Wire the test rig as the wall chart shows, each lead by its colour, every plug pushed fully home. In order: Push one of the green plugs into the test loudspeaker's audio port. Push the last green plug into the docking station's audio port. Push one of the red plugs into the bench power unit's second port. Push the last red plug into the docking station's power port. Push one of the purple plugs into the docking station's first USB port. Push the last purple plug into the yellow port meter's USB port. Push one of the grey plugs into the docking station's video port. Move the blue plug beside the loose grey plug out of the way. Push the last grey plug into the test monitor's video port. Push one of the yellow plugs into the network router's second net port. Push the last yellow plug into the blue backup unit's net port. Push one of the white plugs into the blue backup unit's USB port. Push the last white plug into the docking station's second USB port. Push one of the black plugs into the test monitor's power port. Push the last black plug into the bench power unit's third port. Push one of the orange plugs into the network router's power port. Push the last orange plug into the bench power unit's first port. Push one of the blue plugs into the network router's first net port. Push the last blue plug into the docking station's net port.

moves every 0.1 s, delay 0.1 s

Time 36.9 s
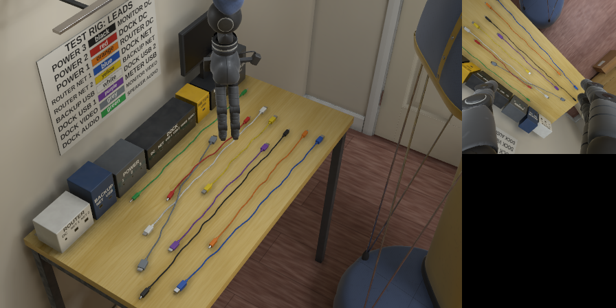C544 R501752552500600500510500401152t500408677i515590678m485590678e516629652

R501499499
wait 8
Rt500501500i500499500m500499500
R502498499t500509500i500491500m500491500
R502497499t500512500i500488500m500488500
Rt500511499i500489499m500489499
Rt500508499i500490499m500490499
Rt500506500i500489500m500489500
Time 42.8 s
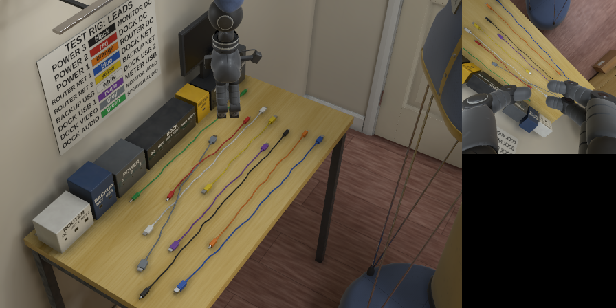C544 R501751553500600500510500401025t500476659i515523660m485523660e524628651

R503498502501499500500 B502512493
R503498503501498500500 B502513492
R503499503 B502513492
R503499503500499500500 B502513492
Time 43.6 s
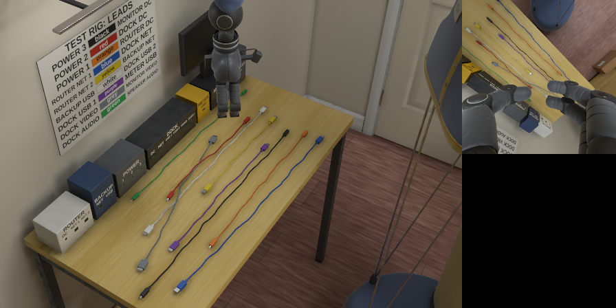C544 R501751553500600500510500401025t500476659i515523660m485523660e528628650

R503498503500498500500 B503514491
R503498504500498500500 B503515491
R502498504 B502515491
R503499503500498500500 B502515491
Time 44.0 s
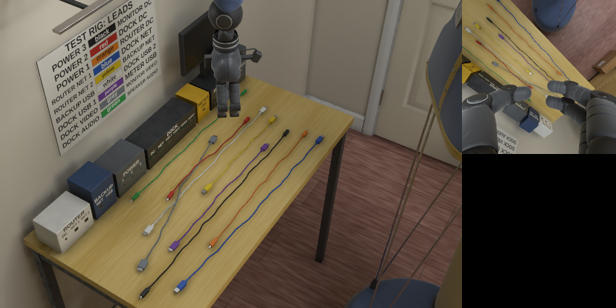C544 R501751553500600500511500401025t500476659i515523660m485523660e531627649

R504499504 B503515491
R503499504500498500500 B503516491
R503499504 B502516491
R503499503501498500500 B502516491
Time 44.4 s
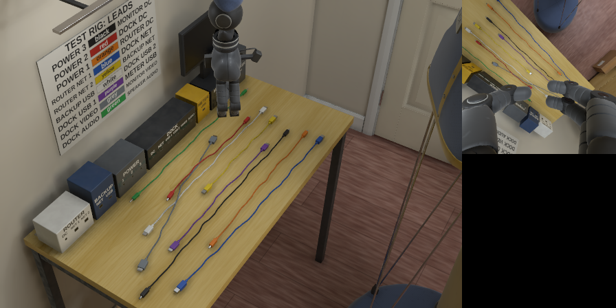C544 R501751554500600500511500401025t500476659i515523660m485523660e534627649

R503498504 B503516490
R503498504500498500500 B503516490
R503499505500498500500 B502516491
R503499505500498500500 B502516490
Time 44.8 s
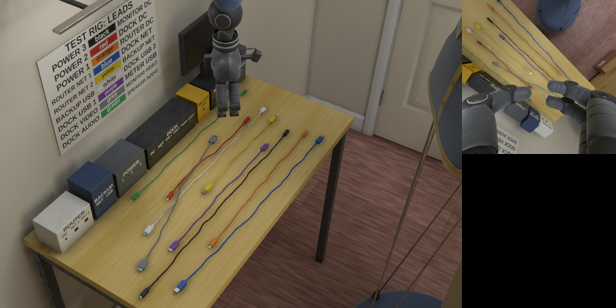C544 R501751554500600500510500401025t500476659i515523660m485523660e537627648

R504499504500498500500 B503516490
R504499503500498500500 B503517490
R503499503500498500500 B503517490
R502499504500498500500 B503517490
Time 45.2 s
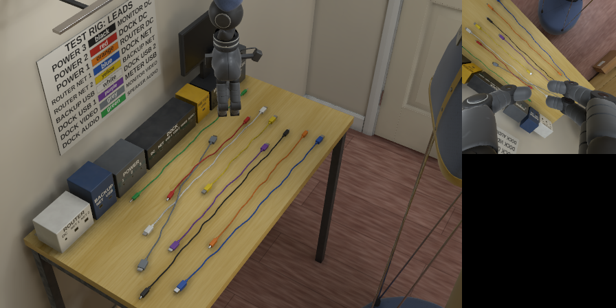C544 R501751554500600500510500401025t500476659i515523660m485523660e540627647

R503499505500498500500 B503517490
R503499505501498500500 B503517490
R503498505501498500500 B503517490
R503499504500498500500 B503517489
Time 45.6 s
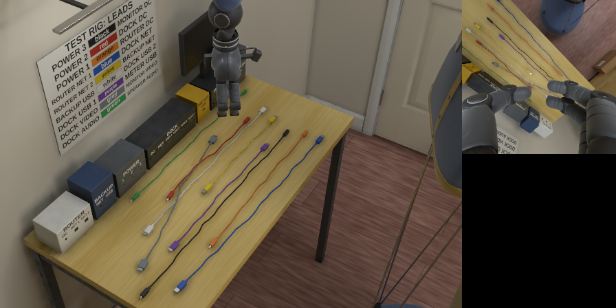C544 R501751554500600500511500401025t500476659i515523660m485523660e544627645

R503499504500498500500 B503517490
R504499504500498500500 B503517490
R503498504500498500500e505498505 B502517489
R503499504500498500500 B502518490
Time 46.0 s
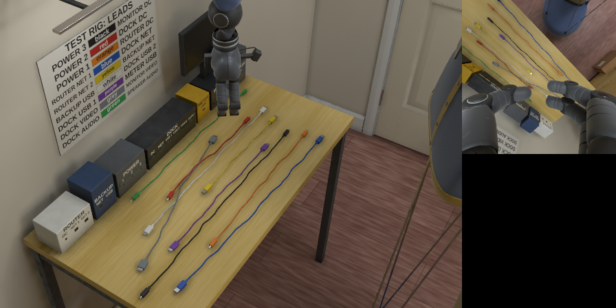C544 R501751555500600500511500401025t500476659i515523660m485523660e547627644

R504498504500498501500 B503518490
R503498504500498501500 B503517489
R502499505500498500500 B503517490
R503499505 B503518490
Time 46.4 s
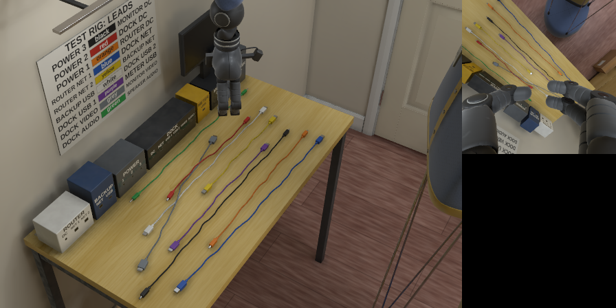C544 R502751555499600500510500401025t500476659i515523660m485523660e552626642

R503498504501498500500 B503517489
R503498504501498500500 B503517489
R503499504500498500500 B503517490
R503499504500498500500 B503517490
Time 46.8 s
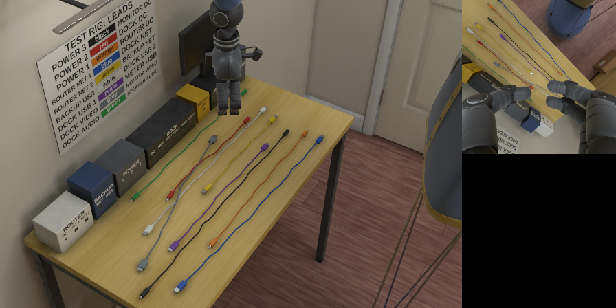C544 R501751555500600500510500400025t500476659i515523660m485523660e555626640

R503499505500498500500 B503517490
R503499504500498500500 B503517490
R503499504500498500500 B503517490
R503499504500498500500 B502517490
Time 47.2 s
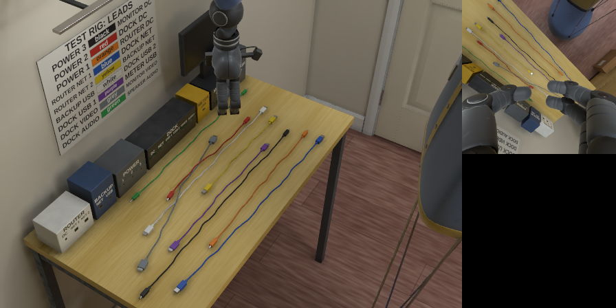C544 R501751556500600500510500401025t500476659i515523660m485523660e559626638

R503499504501498500500 B502517490
R504498504501498500500 B503517490
R503498504500498500500 B503517490
R502499504500498500500 B503517490
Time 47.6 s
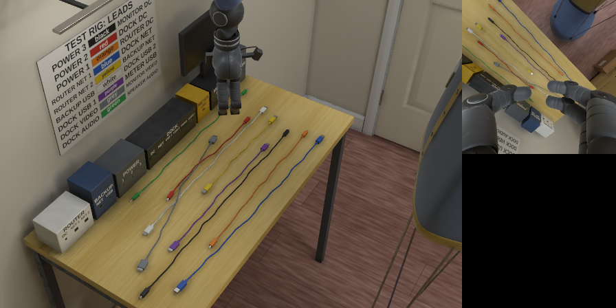C544 R502751556500600501510501401025t500476659i515523660m485523660e562626635

R502499504500498500500 B503516490
R503499503500498500500e505499504 B502516490
R503499504500498500500 B502516491
R503498503500498500500 B503516491
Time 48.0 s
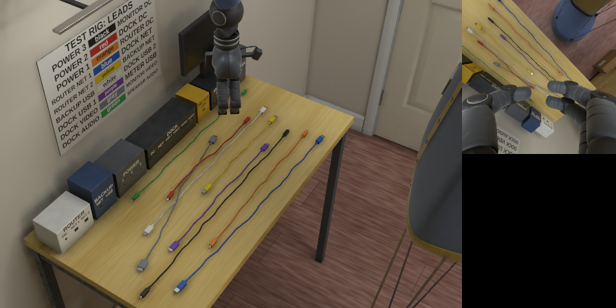C544 R502752556500600500510500401025t500476659i515523660m485523660e566626633

R503498503500498500500 B503516490
R502499504 B503516490
R502499504501499500500 B502515491
R502499503501498500500 B502515491
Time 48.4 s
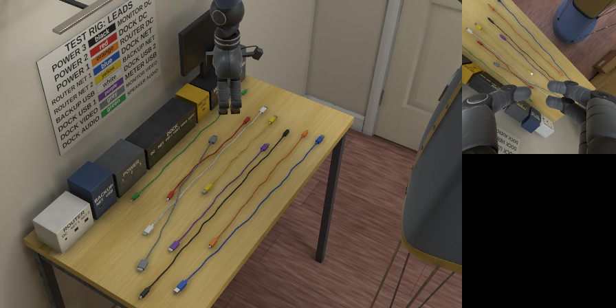C544 R502751556500600500510500400025t500476659i515523660m485523660e570626630

R503498503500498500500 B503515491
R503498503500498500500 B503515491
R502499504500498500500 B502514492
R502499503 B502514492
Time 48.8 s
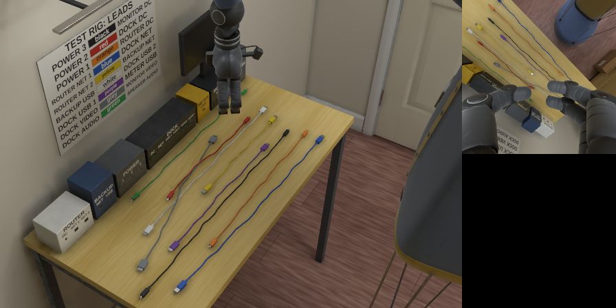C544 R502751557500600500510500401025t500476659i515523660m485523660e572626628

R503498503500499500500 B502514492
R503498503500498500500 B502514491
R502499503500498500500 B502514492
R502499503 B502513492
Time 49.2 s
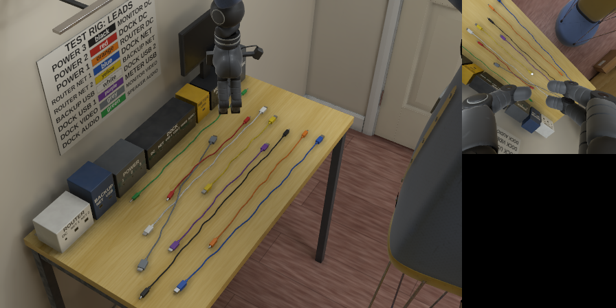C544 R502751557500600500510500401025t500476659i515523660m485523660e576626625

R502499502501498500500 B503513492
R502498503 B503513492
R501499502500499500500 B502513492
R502499502500499500500 B502512493
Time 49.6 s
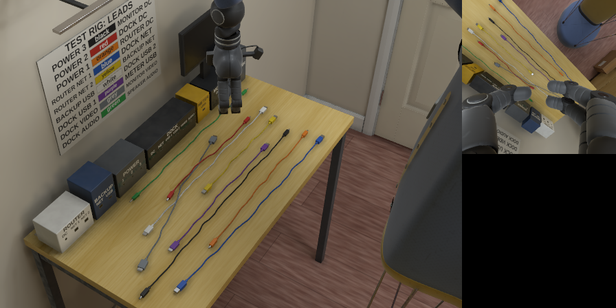C544 R502751557500600500510501401025t500476659i515523660m485523660e578626622

R503498502500498500500 B502512493
R502498503 B502512493
R502499502500499500500 B501511494
R502499502 B501511494
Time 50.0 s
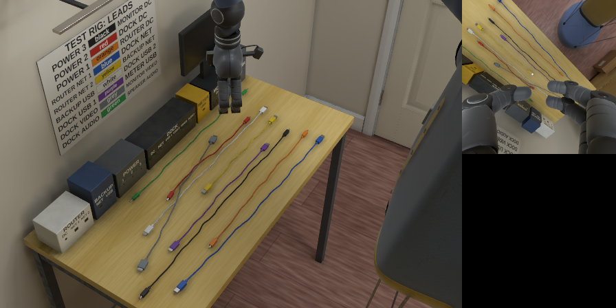C544 R502751557500600500510500400025t500476659i515523660m485523660e581626620

R502498502500499500500e504498501 B502511493
R501498501501498500500 B502510493
R501499501 B502510494
R502499502500499500500 B502510495
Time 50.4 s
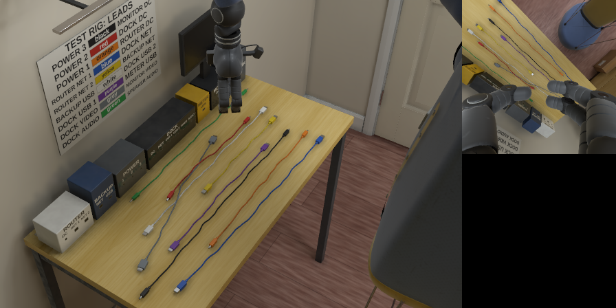C544 R502751557500600500510500401025t500476659i515523660m485523660e582625617

R502499502 B501509495
R502499501500499500500 B501509495
R502499501 B501509495
R501498501500499500500 B501508495
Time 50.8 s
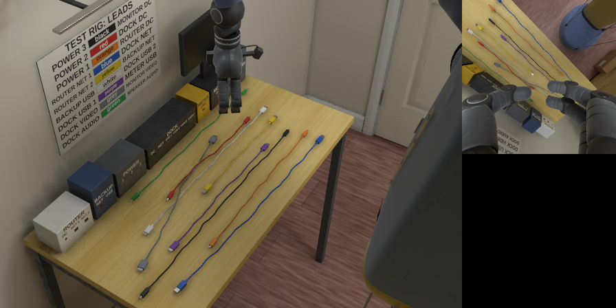C544 R502751557500600500510500400025t500476659i515523660m485523660e584625615

R501498501 B502508495
R502499501500499500500 B502508495
R501499501 B501507495
R501499500501499500500 B501507496
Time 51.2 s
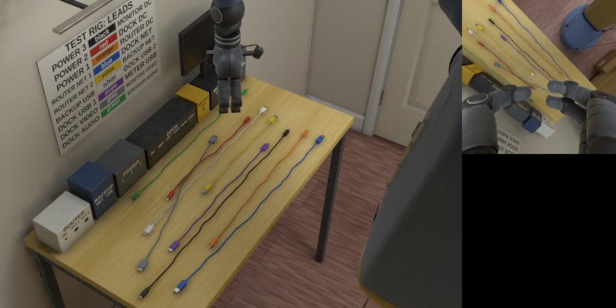C544 R502751558500600500510500400025t500476659i515523660m485523660e586625613

R502498500 B501507496
R501498500500499500500 B501506496
R501498500 B501505497
R501499501 B501505497
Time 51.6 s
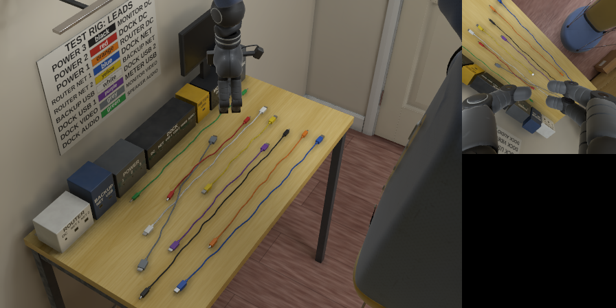C544 R503751558500600500510500400025t500476659i515523660m485523660e587625611

B501505497
R501499499500499500500 B500505497
R501498499 B500504498
B501504498
